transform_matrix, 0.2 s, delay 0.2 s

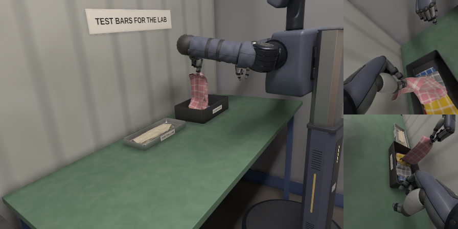R 494 -276 202, 0 0 -100, 31 95 0, 21, tips 15 22 124, 15 72 126, 7 44 74, -10 40 66, -22 40 59. L 627 14 279, 13 -4 -99, -38 92 -8, 0, tips 15 -38 126, 16 -53 126, 7 -45 63, -10 -43 56, -22 -42 51. Base. Camera -459 1160 530, 73 -60 -31, -66 -75 -9
right matrix: -0.952 0.305 0.000 0.494 0.305 0.952 0.000 -0.276 -0.001 0.000 -1.000 0.202; gripper: 0.021; thumb: 0.015 0.022 0.124; index: 0.015 0.072 0.126; middle: 0.007 0.044 0.074; ring: -0.010 0.040 0.066; little: -0.022 0.040 0.059
left matrix: -0.918 -0.376 0.128 0.627 -0.383 0.923 -0.039 0.014 -0.103 -0.085 -0.991 0.279; gripper: 0.000; thumb: 0.015 -0.038 0.126; index: 0.016 -0.053 0.126; middle: 0.007 -0.045 0.063; ring: -0.010 -0.043 0.056; little: -0.022 -0.042 0.051
base: 0.000 0.000 0.000

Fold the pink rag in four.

right matrix: -0.952 0.305 0.000 0.494 0.305 0.952 0.000 -0.276 0.000 0.000 -1.000 0.202; ring: -0.010 0.040 0.065; little: -0.021 0.040 0.059
left matrix: -0.920 -0.367 0.134 0.635 -0.375 0.926 -0.038 -0.019 -0.110 -0.085 -0.990 0.270; thumb: 0.016 -0.052 0.121; index: 0.019 -0.039 0.121; little: -0.021 -0.042 0.051
base: 0.000 0.000 -0.001
